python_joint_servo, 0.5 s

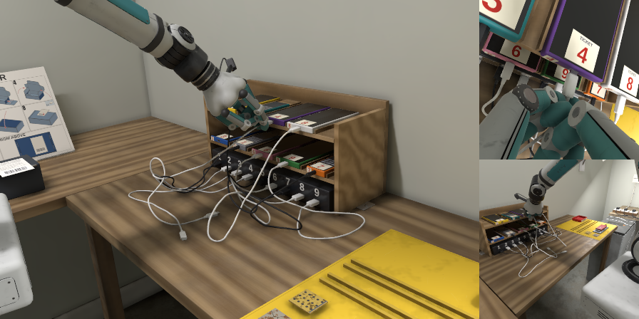R joints -13 12 111 134 -25 -24, 683 64 171, 65 -16 -75, -28 -96 -3, 5, tips 0 -3 142, -21 7 91, 7 11 148, 15 3 115, 9 -7 116. Torso joints 549. Base. Camera 165 -793 459, 45 83 -34, 86 -50 -7
arm.servo_j([-0.221, 0.215, 1.941, 2.345, -0.434, -0.416])
arm.gripper.move(0.005)
arm.move_thumb(0.000, -0.003, 0.142)
arm.move_index(-0.021, 0.007, 0.091)
arm.move_middle(0.007, 0.011, 0.148)
arm.move_ring(0.015, 0.003, 0.115)
arm.move_little(0.009, -0.007, 0.116)
torso.move(0.549)
base.move(0.000, 0.000, 0.000)

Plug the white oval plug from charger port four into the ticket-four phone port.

arm.servo_j([-0.229, 0.222, 1.930, 2.309, -0.444, -0.409])
arm.gripper.move(0.000)
arm.move_thumb(0.000, -0.001, 0.141)
arm.move_index(-0.020, 0.007, 0.092)
arm.move_middle(0.005, 0.006, 0.145)
arm.move_ring(0.014, -0.002, 0.111)
arm.move_little(0.011, -0.004, 0.113)
